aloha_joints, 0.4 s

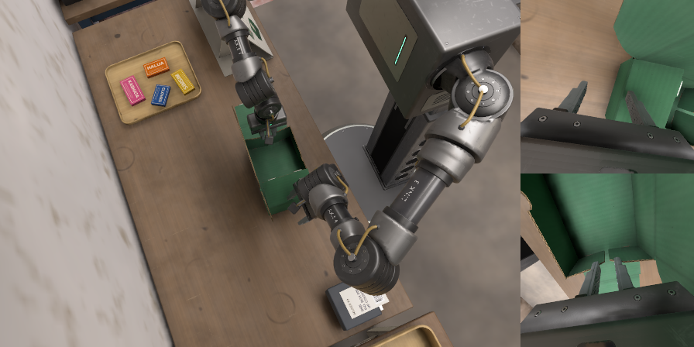R joints 74 5 -113 97 -67 -19 93, 407 -51 84, 2 0 -100, 100 -4 2, 26. L joints 73 36 -116 123 -56 -52 -10, 415 218 109, 38 -6 -92, 5 -100 9, 70. Torso joints 867. Base. Camera 557 524 1325, -6 -35 -94, -94 34 -6
[1.271, 0.628, -2.030, 2.146, -0.971, -0.916, -0.168, 0.63, 1.295, 0.095, -1.966, 1.688, -1.177, -0.334, 1.623, 0.24, 0.867, 0.000, 0.000, 0.000]

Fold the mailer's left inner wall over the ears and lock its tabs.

[1.309, 0.372, -2.039, 2.091, -1.227, -0.883, 0.101, 0.64, 1.276, 0.095, -1.979, 1.656, -1.162, -0.335, 1.596, 0.26, 0.866, 0.000, 0.000, 0.000]
